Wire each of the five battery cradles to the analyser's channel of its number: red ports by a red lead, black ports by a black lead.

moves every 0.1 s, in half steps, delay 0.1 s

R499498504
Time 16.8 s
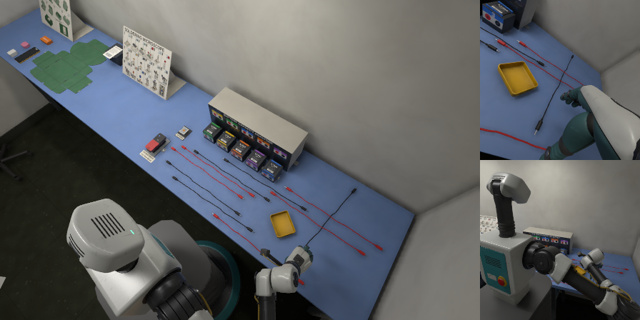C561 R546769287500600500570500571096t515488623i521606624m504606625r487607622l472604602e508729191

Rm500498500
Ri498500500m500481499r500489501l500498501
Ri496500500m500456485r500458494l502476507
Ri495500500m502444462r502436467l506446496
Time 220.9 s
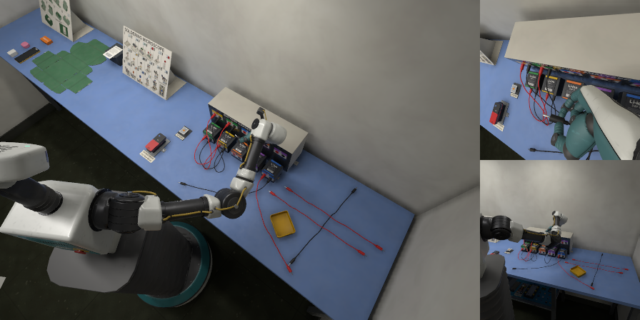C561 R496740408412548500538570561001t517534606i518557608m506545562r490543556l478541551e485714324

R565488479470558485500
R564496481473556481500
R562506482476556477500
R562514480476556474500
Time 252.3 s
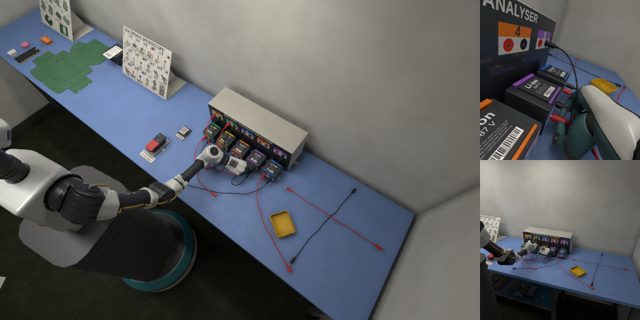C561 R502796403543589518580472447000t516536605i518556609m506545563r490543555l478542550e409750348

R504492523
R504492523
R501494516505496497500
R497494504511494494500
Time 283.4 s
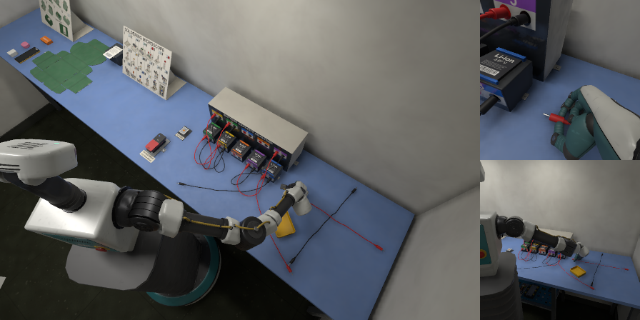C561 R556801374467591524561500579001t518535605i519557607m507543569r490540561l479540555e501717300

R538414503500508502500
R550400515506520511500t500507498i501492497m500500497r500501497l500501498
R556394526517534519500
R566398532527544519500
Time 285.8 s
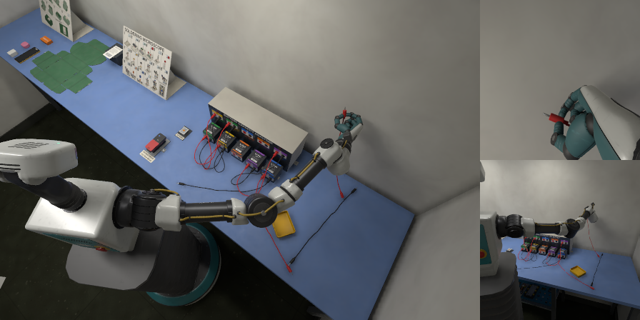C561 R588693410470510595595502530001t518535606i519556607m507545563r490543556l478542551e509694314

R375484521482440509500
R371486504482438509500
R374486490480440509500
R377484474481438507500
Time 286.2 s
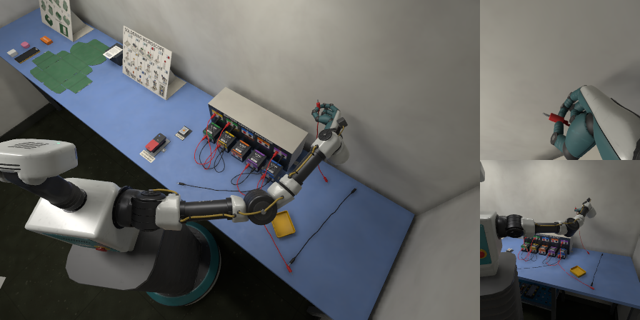C561 R565691414438516576578512561001t518535606i519556608m507545563r490543556l478542551e509693316

R379484463481438505500
R385484449481438505500
R387480438479436504500
R397476427481436505500
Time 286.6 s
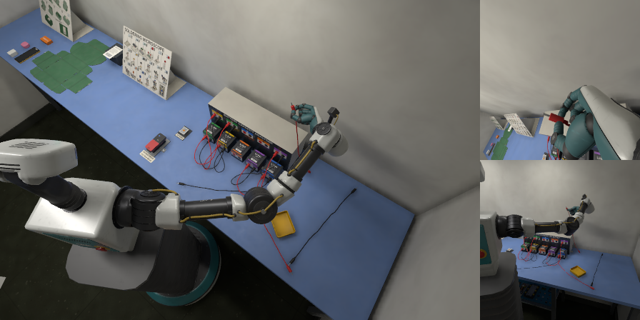C561 R540688407411521541545525585001t518535606i519556608m507545563r490543556l478542551e509691317

R399470426481438505500
R399456442479448502500
R394444465480462501500
R388442501485480495500
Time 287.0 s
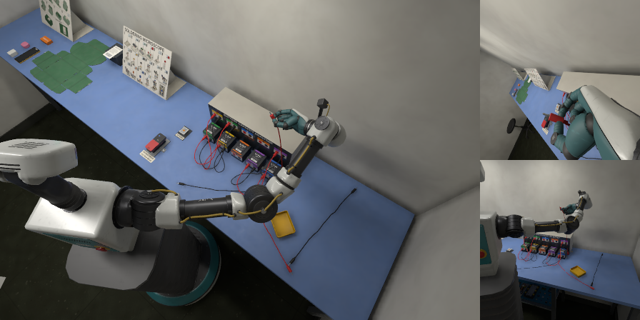C561 R518681391402521496505540591001t518535606i519556608m507545563r490543556l478542551e509689316

R385452533492494490500
R382462550500502490500
R381470554505504493500
R381474552509506495500
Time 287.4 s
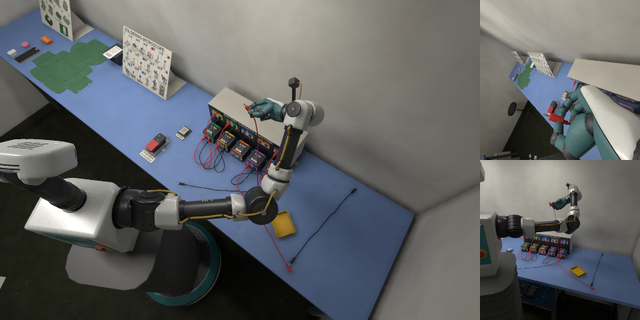C561 R495672397404527491504544590001t518535606i519556608m507545563r490543556l478542551e509689316

R380476548511508496500
R376478545516508499500
R375480541520508499500
R376482535524508500500
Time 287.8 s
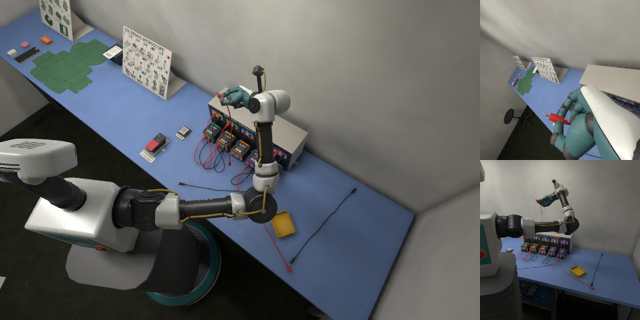C561 R474669405405530496508537592001t518535606i519556608m507545563r490543556l478542551e509691317

R377482529528508501500
R391482518528504503500
R415484508524502504500
R453488504516502503500
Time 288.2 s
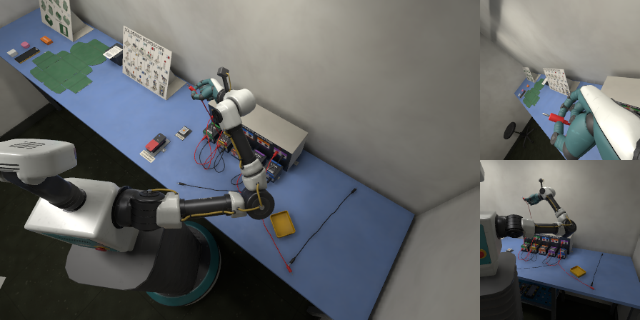C561 R448665411405529506512518598001t518535606i519556608m507545563r490543556l478542551e507699323

Rt502512494i502488493
Rt501507497i501493496m500500499r500501499
hold
R496498501t501507497
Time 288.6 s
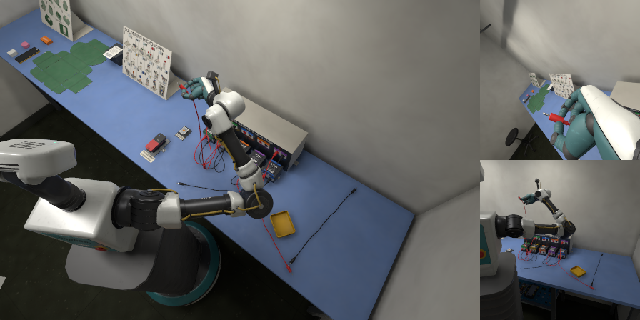C561 R445664411404528508513514598001t518535606i519556608m507545562r490543556l478542551e507700323

Rm500500501
hold
B500504495
B501514484
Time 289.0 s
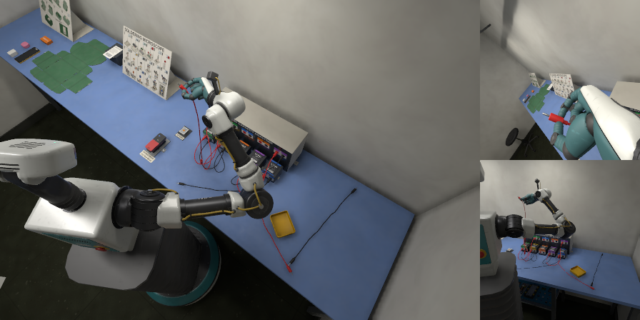C561 R445664411404528508513514598001t518535606i519557608m507545563r490544555l478542551e506700322

B503527469
B505539454
B506549442
B507557433
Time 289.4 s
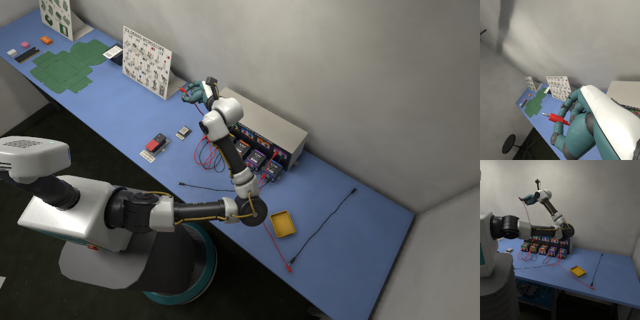C561 R444665408405527516521514597001t518535606i519557608m507545563r490544555l478542551e497701316

B508561427
B509563424
B509563424
B508559429
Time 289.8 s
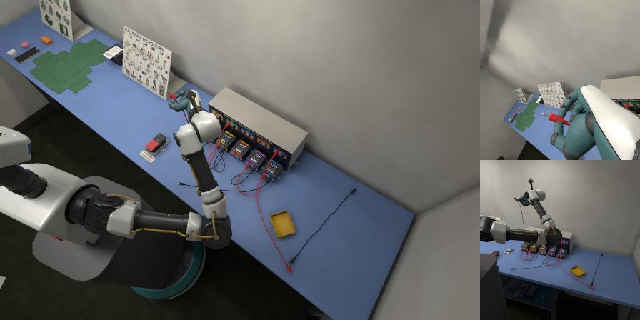C561 R437664400411528535540513591001t518535606i519557608m507545563r490544555l478542551e472700299

B507552437
B506544447
B504533460
B502522473
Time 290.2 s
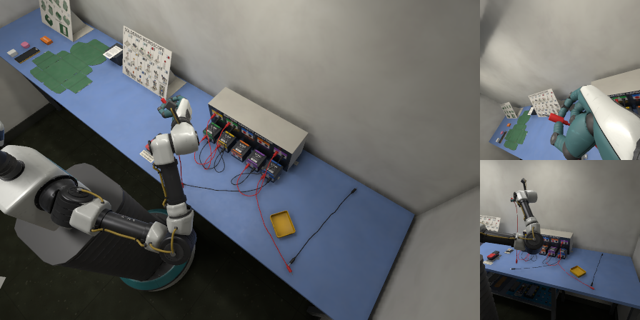C561 R430664396420528553558514581001t518535606i519557608m507545563r490544555l478542551e442699286

B500509489
hold
hold
hold
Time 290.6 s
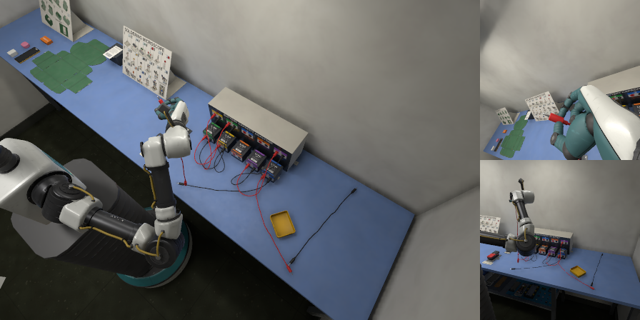C561 R430664394421528555560514579001t518535606i519557608m507545563r490544555l478542551e439699285

hold
hold
hold
hold
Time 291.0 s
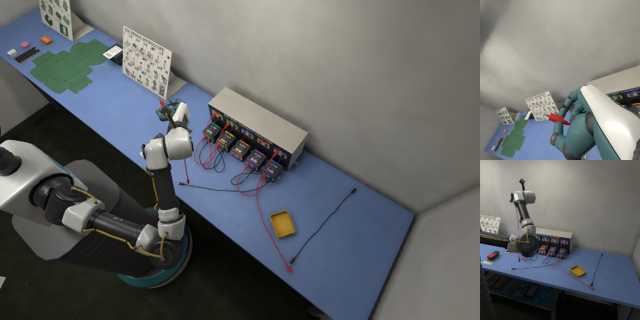C561 R430664394421528555560514579001t518535606i519557608m507545563r490544555l478542551e439700286

hold
hold
hold
hold
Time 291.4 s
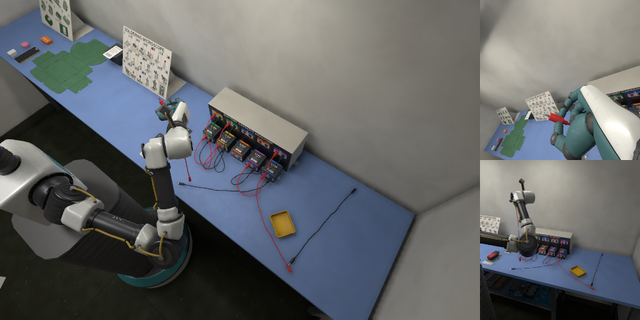C561 R430664394421528555560514579001t518535606i519557608m507545563r490544555l478542551e439700286

hold
hold
hold
R478510519504496503500
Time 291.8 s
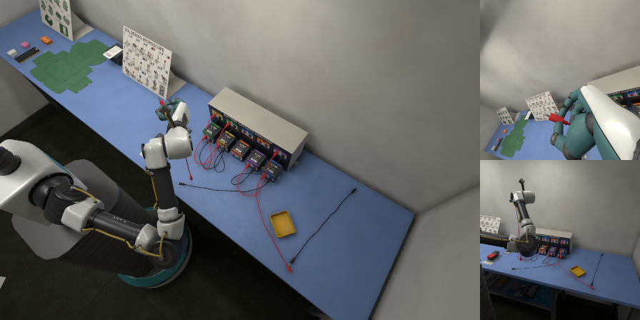C561 R430664394421528555560514579001t518535606i519557608m507545563r490544555l478542551e439700286

R457526537507494507500
R435546556510492514500
R430560563509494516500
R451580560505506515500
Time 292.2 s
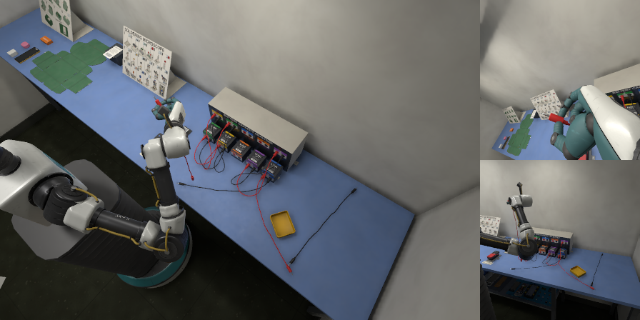C561 R423670400418521553556513581001t518535606i519557608m507545563r490544555l478542551e438711294

R481594551498520512500
R518600536489530506500
R543598522484538501500t501509496i501491494
R559596508478542498500t501507497i501492495
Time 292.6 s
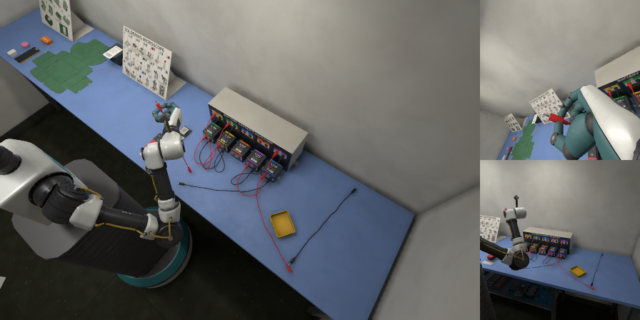C561 R420690411425516564566520573001t518535606i519557608m507545563r490544555l478542551e422739308

R565594499476546496500t502509496i502491495
R566592491474546496500t501510495i502490494
R566590483474546496500t502512494i503488493
R565588475474546498500t502514493i503487492
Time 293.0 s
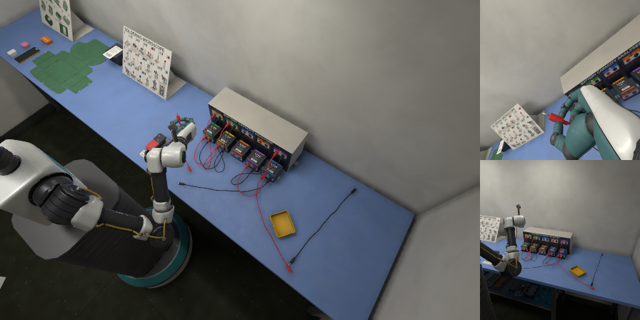C561 R434711411448529580585528545001t519535606i519556607m507545563r490544555l478542551e411749310

R564590469472548499500t502515492i503486491
R563590466472546499500t502516492i504485490
R563588466471546501500
R563588466471546503500i503485490
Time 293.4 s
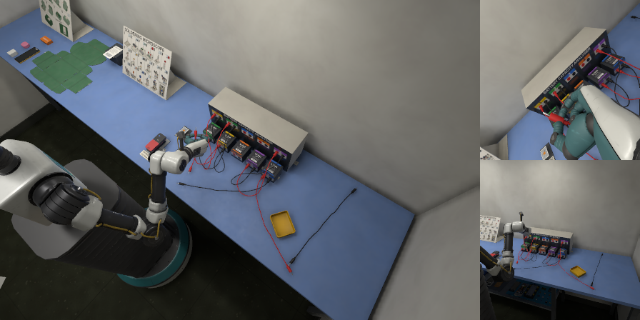C561 R447728406472543586593533514001t519535606i519556607m507545563r490544555l478542551e402754312

R560590470471544505500
R557594477468540507500
R551600485468538509500
R541606499470534511500
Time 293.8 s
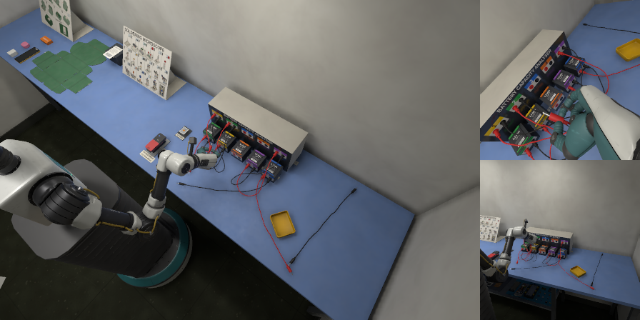C561 R462751399497562579590536475001t519535606i519556607m507545563r490544555l478542551e392758321

R530610511470528511500
R524612525470524511500
R521610532472518511500
R519602540474514510500
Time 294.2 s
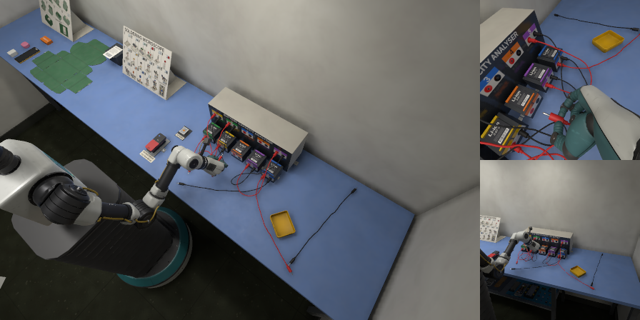C561 R468775401505577564580535451001t519535606i519556607m507545563r490544555l478542551e388757335

R521588544475510506500
R521564542479506502500
R522540536486504500500
R521524532490504498500
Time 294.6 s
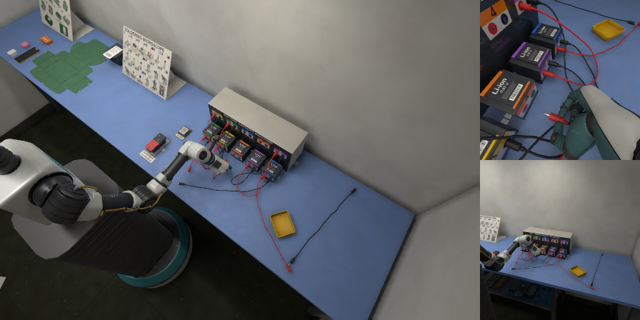C561 R473792409505586550575530441001t519535606i519556607m507545563r490544555l478542551e391752348

R518516527490502498500
R511508518t501514493i502486491
Rt500510495i501490495m500500499
Rt500507496i501492496
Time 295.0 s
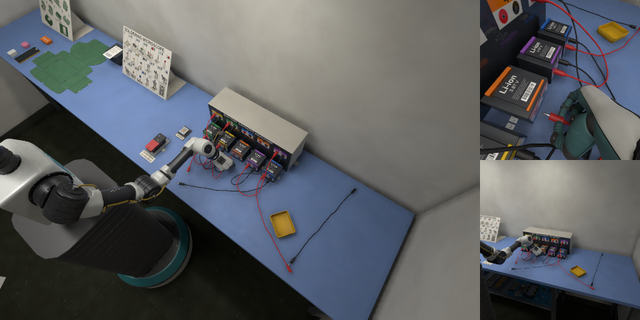C561 R476796414506589545575526439001t519535606i519556607m507545563r490544555l478542551e394748353

hold
hold
Rm500500501
hold
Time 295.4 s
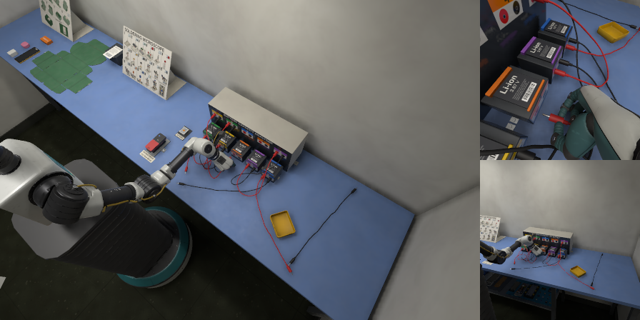C561 R476796413506589545575526439001t518535606i519556608m507545562r490544555l478542551e394748353

R500496498
R500498498
hold
hold
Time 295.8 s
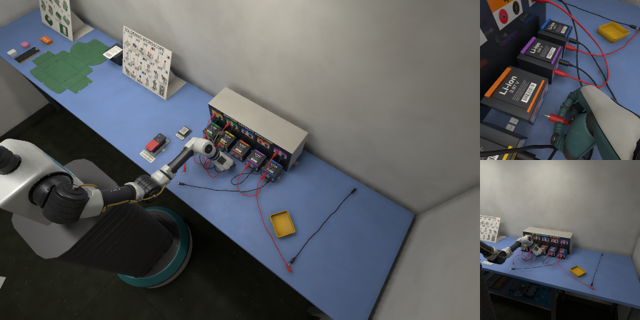C561 R477796413506589545575526439001t518535606i519556608m507545563r490544555l478542551e394748353

hold
hold
hold
hold
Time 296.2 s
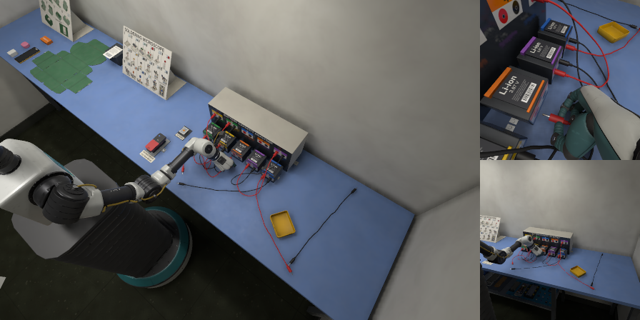C561 R477796413506589545575526439001t518535606i519556608m507545563r490544555l478542551e394748353

hold
hold
hold
hold
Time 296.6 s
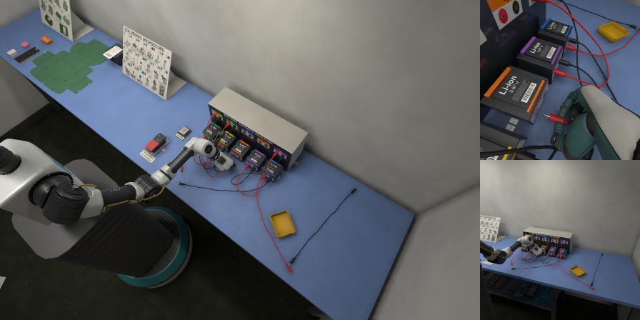C561 R477796413506589545575526439001t518535606i519556608m507545563r490544555l478542551e394748353

hold
hold
hold
hold
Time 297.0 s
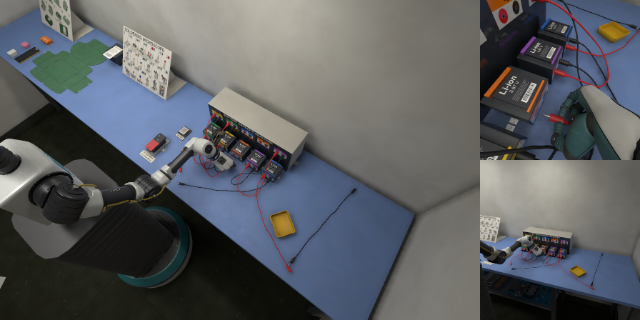C561 R477796413506589545575526439001t518535606i519556608m507545563r490544555l478542551e394748353

hold
R501496504496502501500
R505496509493502505500
R506494511
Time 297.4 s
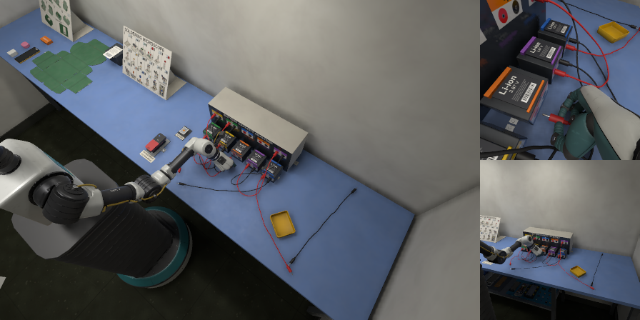C561 R477796414506590544574525438001t518535606i519556608m507545563r490544555l478542551e395746355

R505496509
R503496507
R503494507
hold
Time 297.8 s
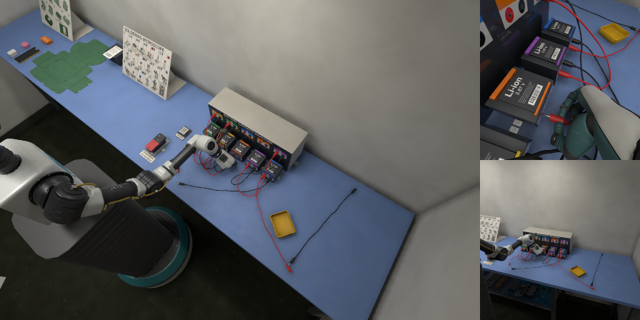C561 R479796416504590543574526438001t518535606i519556608m507545563r490544555l478542551e397743357

hold
hold
hold
hold
